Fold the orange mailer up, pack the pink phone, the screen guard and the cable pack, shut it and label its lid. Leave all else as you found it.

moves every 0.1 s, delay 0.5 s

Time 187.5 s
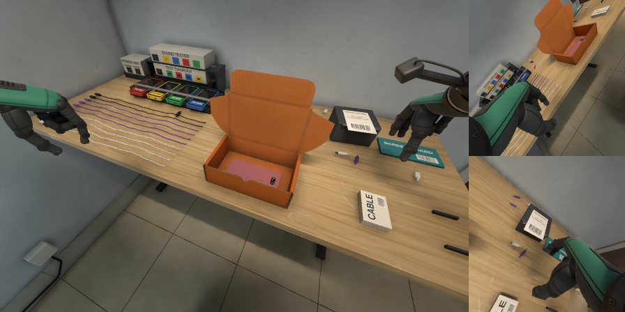C545 R597565332502600495542503591079t515499624i524593626m506594625r490540566l478539559e627529238 L418559320500600500425500433018t515476624i515429626m506457574r490459566l478461560e382563244 E500531

R537530524e496501515
R519545514
R507534507
R501514503
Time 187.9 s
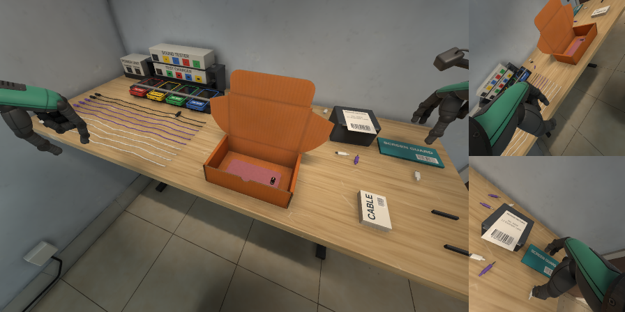C545 R620565347501600498540502592079t515499624i524593626m506594625r490540566l478539559e626529241 L418559320500600500425500433018t515476624i515429626m506457574r490459566l478461560e382563244 E500531

hold
R498500499
hold
R500502500t500497500i500503500m500503500
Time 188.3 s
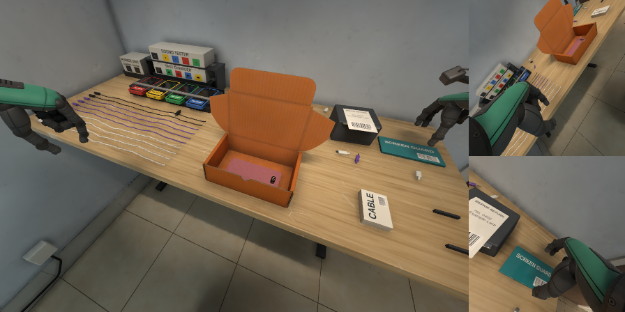C545 R634575354500600499539501592079t515499624i524593626m506594625r490540566l478539559e624529247 L418558320500600500425500433018t515476624i515429626m506457574r490459566l478461560e381563244 E500531

R500509501t500493500i500508500m500508500
R501517501t500493500
R501520501
R501518501
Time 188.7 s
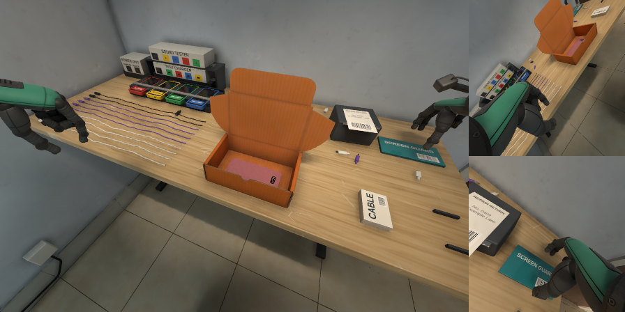C545 R634579355500600500539500592079t515499624i524593626m506594625r490540566l478539559e624530247 L418558320500600500425500433018t515476624i515429626m506457574r490459566l478461560e381563244 E500531

R500516500
R500514500
R500513500
R500512500
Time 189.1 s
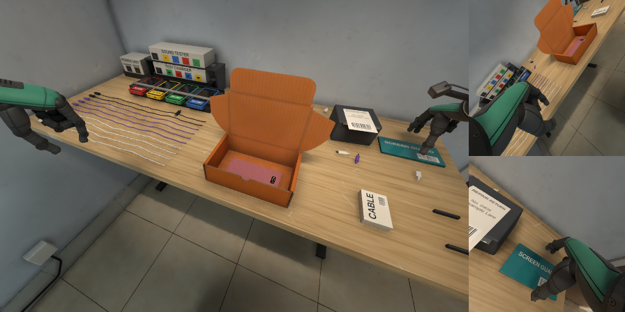C545 R634584356500600500539500592094t515492624i524601625m506601626r490540566l478539559e624531247 L418558320500600500425500433018t515476624i515429626m506457574r490459566l478461560e381563244 E500531

R500508499
hold
hold
hold
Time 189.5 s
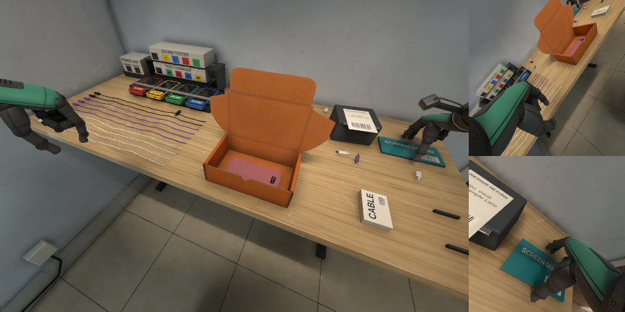C545 R635590356500600500539500592095t515492624i524601626m506601625r490540566l478539559e624532248 L418558320500600500425500433018t515476624i515429626m506457574r490459566l478461560e381563244 E500531

R499502500t500505500i499495500m500494500
R499501501
hold
Rt500504500i500496500m500494501
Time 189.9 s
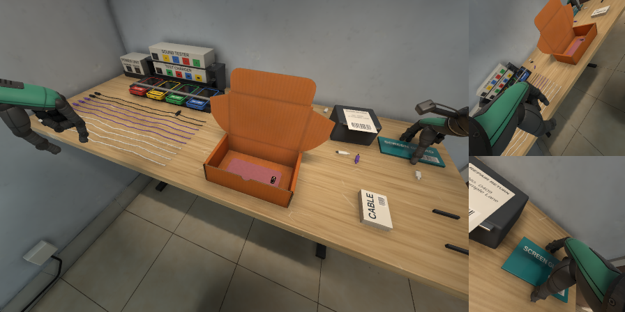C545 R635592356500600501539499592095t515492624i524601626m506602625r490540566l478539559e624533248 L418558320500600500425500433018t515476624i515429626m506457574r490459566l478461560e382563245 E500531

Rt500505500i500496500m500494501
Rt500505500i500496500
Rt500499500i500501500m500494500
Rt500499500
Rm500495500
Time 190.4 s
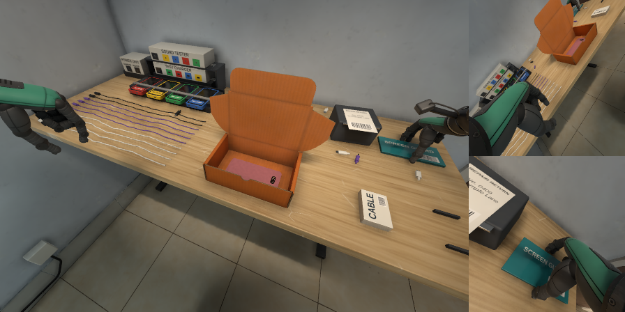C545 R634592356500600501539499592086t515497624i523596626m506599625r490540566l478539559e624533249 L418558320500600500425500433018t515476624i515429626m506457574r490459566l478461560e381563244 E500531

Rm500494501
hold
Ri500501500
Rt500504500i500499500m500499500
Rt500508501i500497500m500497500r500500499l501501499
Rt500513501i500495501m500495500r500500497l501500497
R500501499i500495501m500493500
Rt500511501i500494501m500492500r500500497l501500497
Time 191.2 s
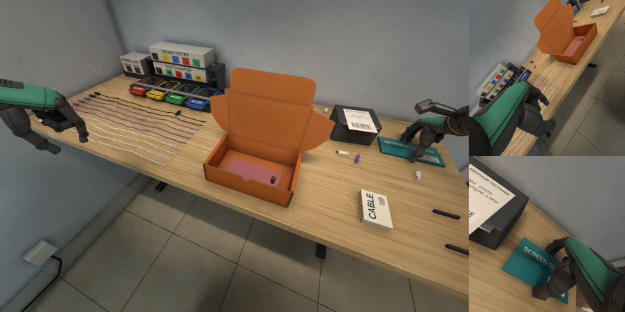C545 R634592356500600501539499592081t515498624i523596626m506594625r490540566l478539559e624533249 L418558320500600500425500433018t515476624i515429626m506457574r490459566l478461560e382563244 E500531

Rm500491500r500500497l501500497
hold
Rr500500497l500500498
hold
Rr500501497l500501498
hold
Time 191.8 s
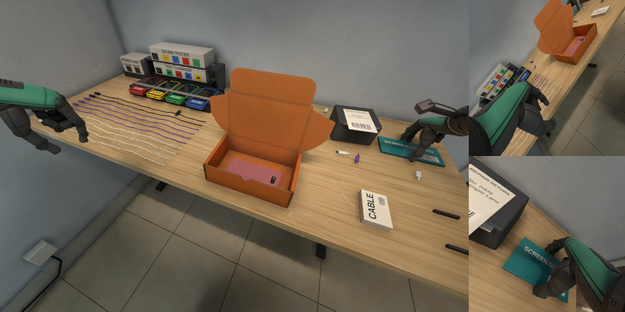C545 R634592356500600501539499592078t515502625i524594626m506594625r490540563l479539557e624533249 L418558320500600500425500433018t515476624i515429626m506457574r490459566l478461560e381563244 E500531

hold
Rm500492500r499501499l500501499
hold
R500500499
Rr500501499l500501499
hold
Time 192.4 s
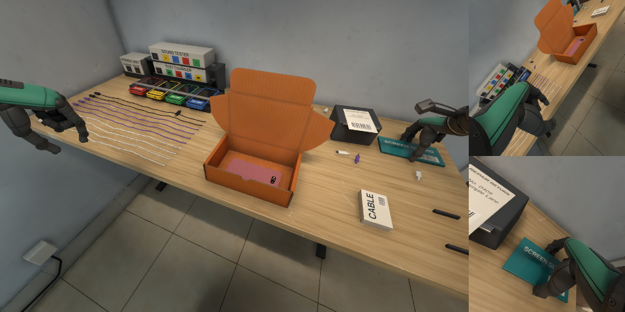C545 R634592356500600501539499592077t515501625i524593626m506594625r491540558l479540552e624533249 L418558320500600500425500433018t515476624i515429626m506457574r490459566l478461560e381563244 E500531

hold
R500496500r500502499
R500491499
R499483498
R498479497
R499484498
R500493499
hold
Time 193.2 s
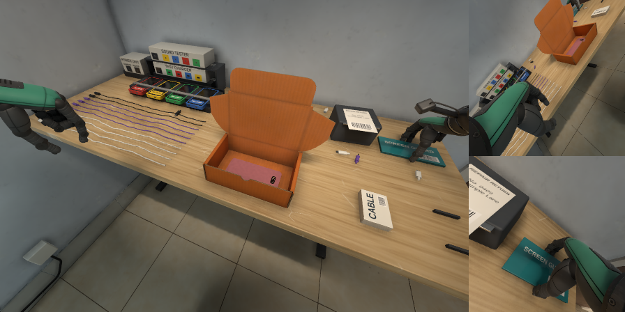C545 R634592356500600500539500592077t515501625i524593626m506593625r490542556l478542551e624533248 L418558320500600500425500433018t515476624i515429626m506457574r490459566l478461560e381563244 E500531

hold
R494485485
R487470470500501500500
R484462463
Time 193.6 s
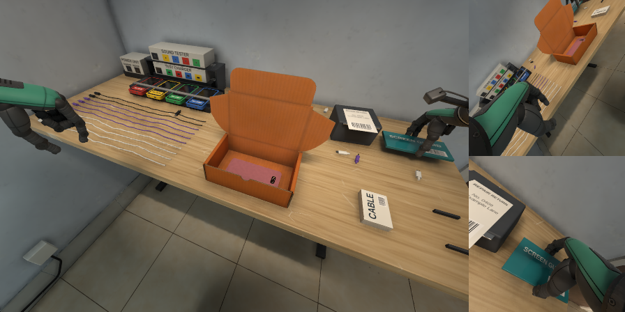C545 R634585355500600500539500592077t515501625i524593626m506593625r490543556l478542551e624532247 L418558320500600500425500433018t515476624i515429626m506457574r490459566l478461560e381563244 E500531

R481464463
R474471464498501500500
R467478466497502500500
R460486469497502499500
